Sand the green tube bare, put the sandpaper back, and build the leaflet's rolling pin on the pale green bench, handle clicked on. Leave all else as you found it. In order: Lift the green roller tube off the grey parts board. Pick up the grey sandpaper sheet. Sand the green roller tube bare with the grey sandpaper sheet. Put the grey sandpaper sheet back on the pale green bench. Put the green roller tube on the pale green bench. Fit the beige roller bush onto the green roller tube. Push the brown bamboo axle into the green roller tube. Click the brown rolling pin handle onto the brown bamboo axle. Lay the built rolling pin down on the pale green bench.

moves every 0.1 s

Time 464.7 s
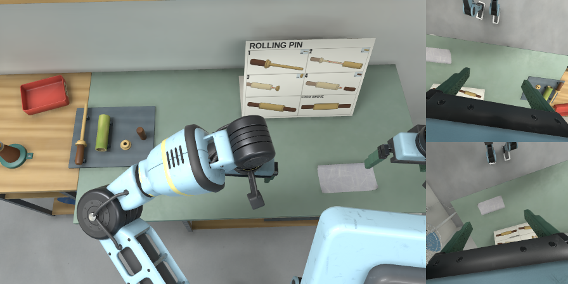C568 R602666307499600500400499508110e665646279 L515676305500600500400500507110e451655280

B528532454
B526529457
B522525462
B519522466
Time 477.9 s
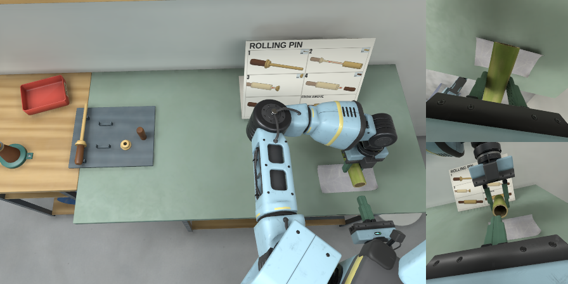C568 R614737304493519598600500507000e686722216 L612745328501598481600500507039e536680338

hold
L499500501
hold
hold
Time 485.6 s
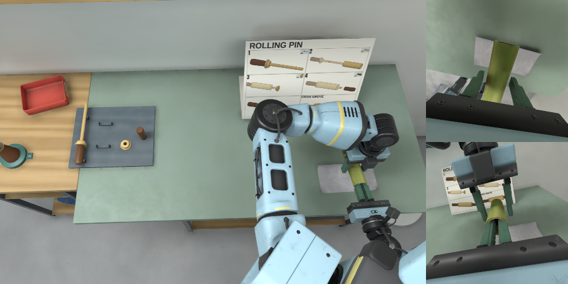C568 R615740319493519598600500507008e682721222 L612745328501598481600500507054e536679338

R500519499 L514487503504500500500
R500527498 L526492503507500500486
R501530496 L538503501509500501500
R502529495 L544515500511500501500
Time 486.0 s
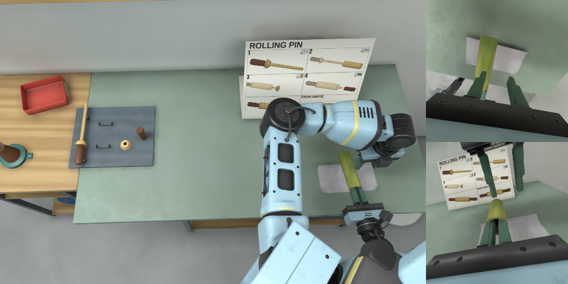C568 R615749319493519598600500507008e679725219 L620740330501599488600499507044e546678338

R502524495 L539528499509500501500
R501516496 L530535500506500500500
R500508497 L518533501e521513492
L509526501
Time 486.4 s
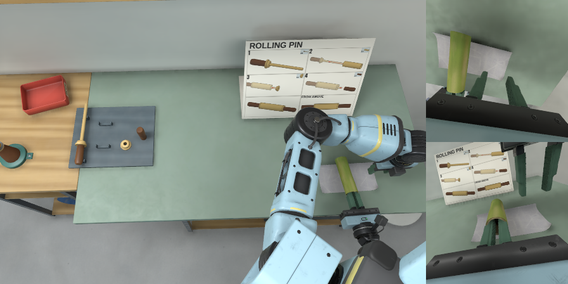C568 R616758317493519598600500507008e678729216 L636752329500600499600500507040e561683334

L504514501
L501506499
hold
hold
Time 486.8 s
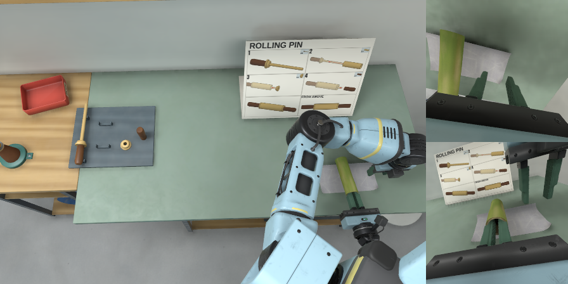C568 R616758317493519598600500507008e678728216 L637757329500600499600500507040e563685333

hold
hold
hold
R499499501
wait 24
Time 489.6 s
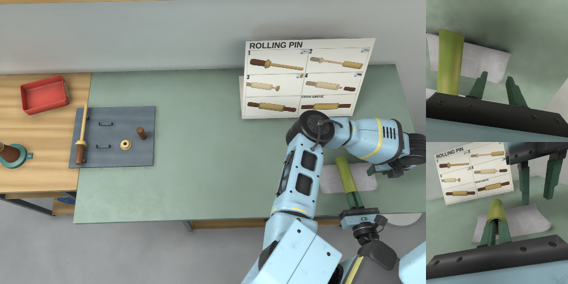C568 R616758317493519598600500507008e678728216 L637757329500600499600500507040e563685333

L500507500501500500497
R499500499 L499514500501500500497
L499522499
R499500499 L499525499
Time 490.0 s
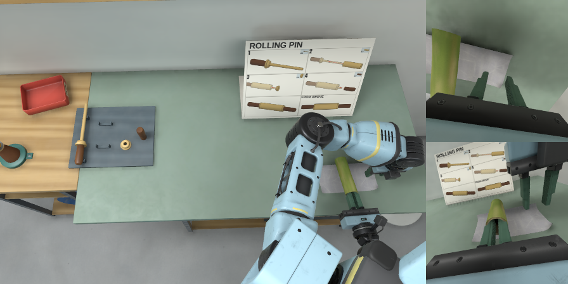C568 R616758317493519598600500507008e678728216 L637761330500600500600500507037e563688333

Re501498502 L499524498
L500519499
L500512500
L500507501
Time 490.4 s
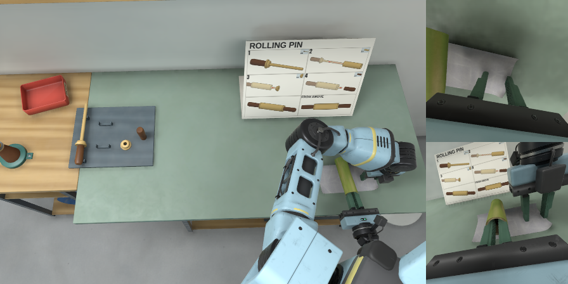C568 R616758317493519598600500507008e678728217 L637771329500600500600500507037e564692331

L500504500
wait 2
R500500500
hold
L500504500
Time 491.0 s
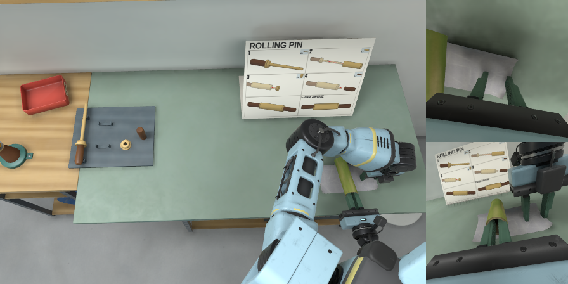C568 R615758317493519598600500507008e678728217 L637771329500600500600500507037e564692331

L500506500499500500490
L500506500499500500490
L500506499500500499490
L500506499500500499490
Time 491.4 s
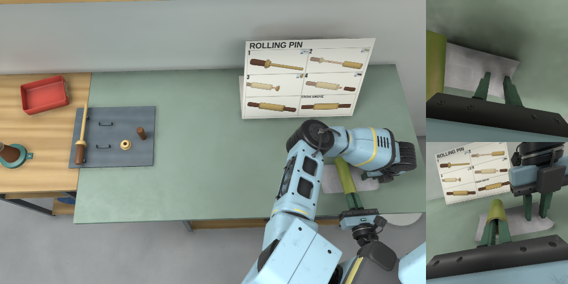C568 R615758316493519598600500507008e678728217 L637771329500600500600500507027e564693331

L500506500500500499490
L499506500500500500490
L499506500500500500491
L498507500499500500497
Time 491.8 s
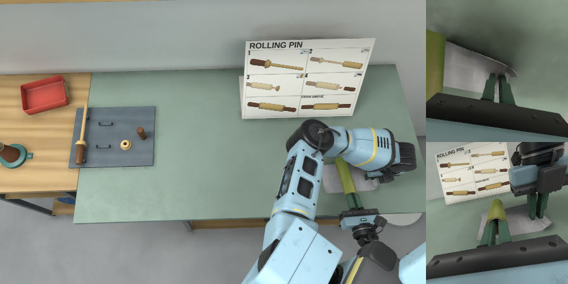C568 R615758316493519598600500507008e678728217 L637771329501600500600499507010e564693331

hold
L498506499500500501497
L498506499500500501500
L498506500500500501505
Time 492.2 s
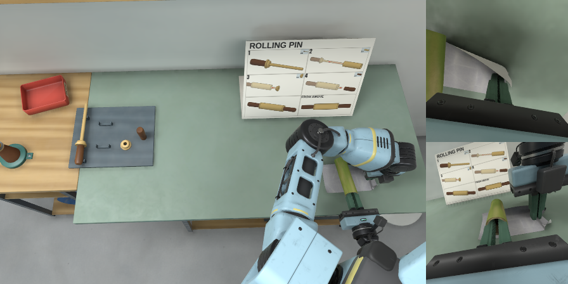C568 R615758316493519598600500507008e678728217 L637771329501600500600499507002e564693331

hold
L498506499499500500497
hold
L499506500500500501505
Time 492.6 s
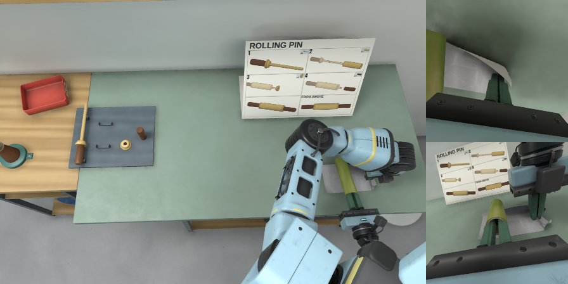C568 R615758316493519598600500507008e678728217 L637771329501600500600499508002e564693331

L499506500500500501500
L498506499500500500497
hold
L498506500499500501505
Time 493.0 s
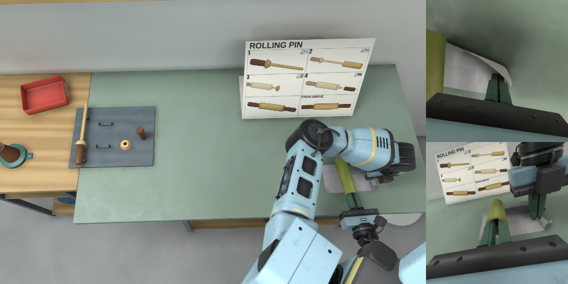C568 R615758316493519598600500507008e678728217 L637771329501600501600499507002e564693331

L499506500499500501500
hold
L500500500500500500497
hold
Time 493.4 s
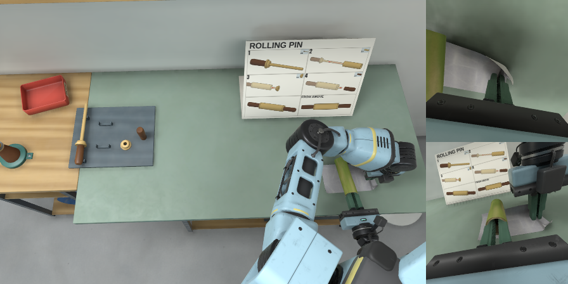C568 R615758316493519598600500507008e678728217 L637771329500600500600500508004e564693331

hold
L500501500500500500505
hold
hold
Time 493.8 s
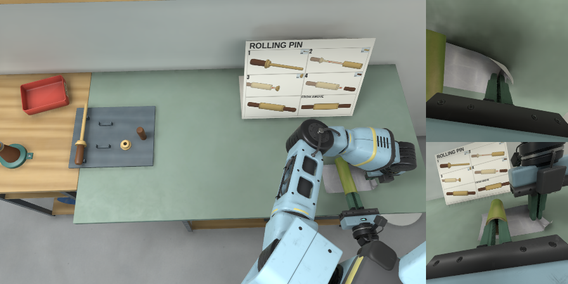C568 R615758317493519598600500507008e678728217 L637771329500600500600500508004e564693331

L500501500500500500497
hold
hold
L500501500500500500505
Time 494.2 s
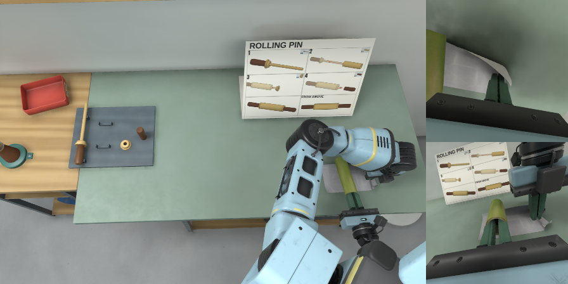C568 R615758317493519598600500507008e678728217 L637771329500600500600500508002e564693331

hold
L500501500500500500497
hold
L500501500500500500505
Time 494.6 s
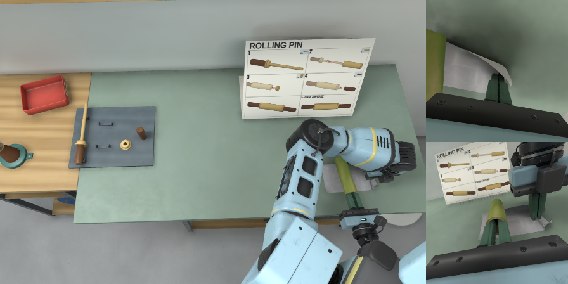C568 R615758317493519598600500507008e678728217 L637771329500600500600500508002e564693331

hold
hold
L500501500500500500497
hold
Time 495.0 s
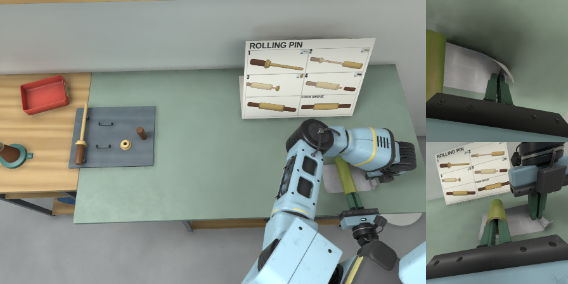C568 R615758317493519598600500507008e678728217 L637771329500600500600500508003e564693331

hold
L500501500500500500505
hold
L500501500500500500497
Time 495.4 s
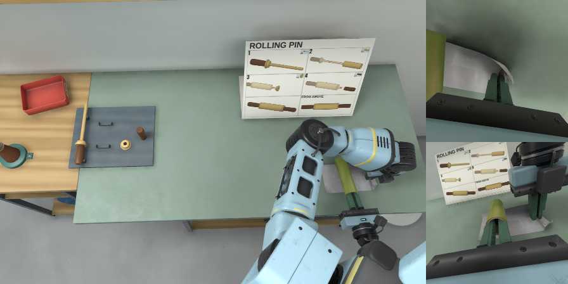C568 R615758317493519598600500507008e678728217 L637771329500600500600499508004e564693331

hold
hold
L500500500499500500505
hold
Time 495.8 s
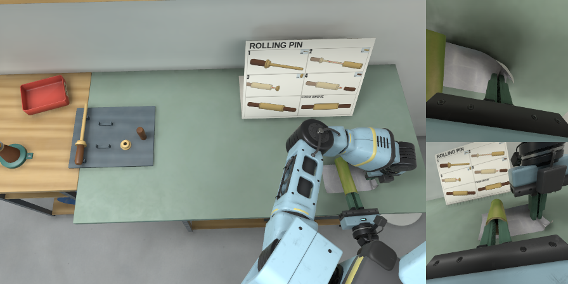C568 R615758317493519598600500507008e678728217 L637771329501600500600499508003e564693331

L500499500500500500497
L500491500500500497500
R500501500 L500479500498500494505
R499502500 L499465501497500490500
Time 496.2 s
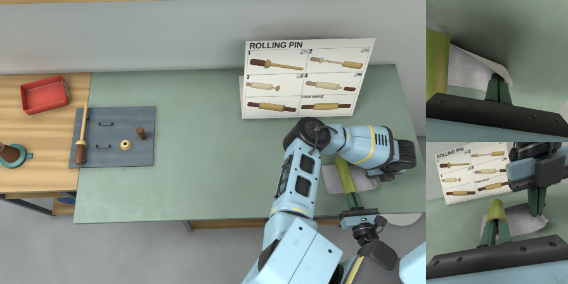C568 R616758317493519598600500507008e678728217 L637767329505600499600495508004e561691332

L499457500496500487500
R499501500 L500462500496499489497
L500475500497499493500
L500489500499500497500
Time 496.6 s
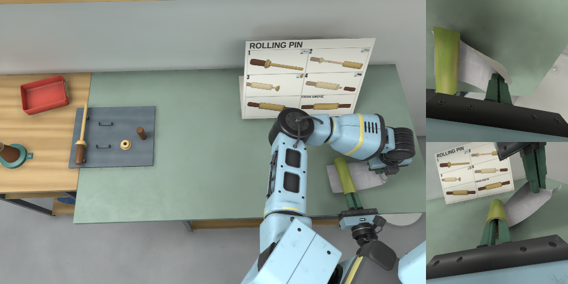C568 R615758317493519598600500507008e677728217 L637752329520598494598480509002e551686336

L501496500500500499505
hold
hold
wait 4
R500501499
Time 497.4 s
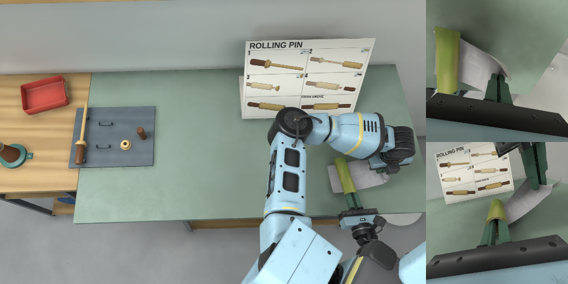C568 R615758317493519598600500507008e677728217 L637751329521598494597480509003e550686336

hold
hold
hold
hold
R503497500 L500492501499500497500e493494502
